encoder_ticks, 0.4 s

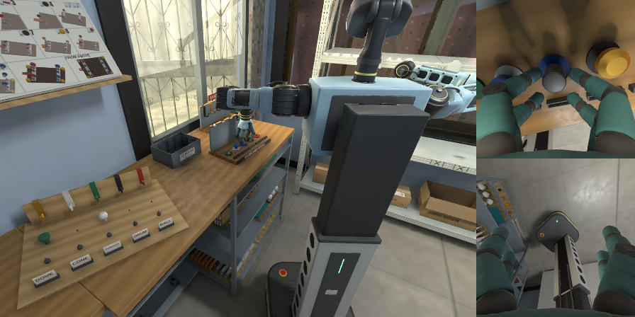R joints 121 84 -110 132 -80 96 1, 347 -301 271, 0 0 -100, -68 -73 0, 112, tips 19 -66 131, 19 66 131, -19 66 131, -19 -66 131. L joints 76 55 -97 77 -94 70 -27, 518 363 60, 0 0 -100, 65 -76 0, 32, tips 19 24 131, 19 -24 131, -19 -24 131, -19 24 131. Torso joints 827. Base. Camera -707 369 676, 85 2 -52, 3 -100 0
3428,3007,794,3552,1133,3140,2060,112,19,-66,131,19,66,131,-19,66,131,-19,-66,131,2910,2679,943,2924,978,2841,1740,32,19,24,131,19,-24,131,-19,-24,131,-19,24,131,827,0,0,2048

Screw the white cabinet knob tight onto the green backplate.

3428,3007,794,3552,1133,3140,2060,112,19,-66,131,19,66,131,-19,66,131,-19,-66,131,2894,2647,972,2881,969,2855,2410,32,18,25,131,19,-24,131,-19,-24,131,-19,24,131,828,0,0,2048
